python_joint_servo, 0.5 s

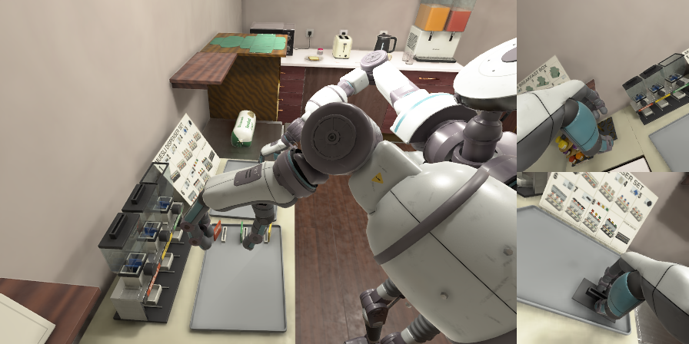R joints 71 104 -85 123 -142 41 -106, 463 -605 37, 0 -1 -100, 91 -42 1, 15, tips 21 39 154, 33 75 155, 9 74 155. L joints 125 54 -80 109 76 -77 46, 716 187 491, 16 -3 -99, -97 20 -16, 50, tips 21 -23 153, 34 -93 154, 9 -93 154. Torso joints 519. Base. Camera 727 517 867, -15 -79 -59, -98 18 1
right.servo_j([1.247, 1.812, -1.475, 2.142, -2.472, 0.722, -1.853])
right.gripper.move(0.015)
right.move_thumb(0.021, 0.039, 0.154)
right.move_index(0.033, 0.075, 0.155)
right.move_middle(0.009, 0.074, 0.155)
left.servo_j([2.190, 0.938, -1.389, 1.902, 1.325, -1.344, 0.795])
left.gripper.move(0.050)
left.move_thumb(0.021, -0.023, 0.153)
left.move_index(0.034, -0.093, 0.154)
left.move_middle(0.009, -0.093, 0.154)
torso.move(0.519)
base.move(0.000, 0.000, 0.000)

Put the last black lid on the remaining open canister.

right.servo_j([1.302, 1.817, -1.414, 2.198, -2.379, 0.824, -1.916])
right.gripper.move(0.000)
right.move_thumb(0.023, 0.055, 0.150)
right.move_index(0.033, 0.068, 0.153)
right.move_middle(0.008, 0.067, 0.152)
left.servo_j([2.190, 0.939, -1.389, 1.901, 1.326, -1.343, 0.793])
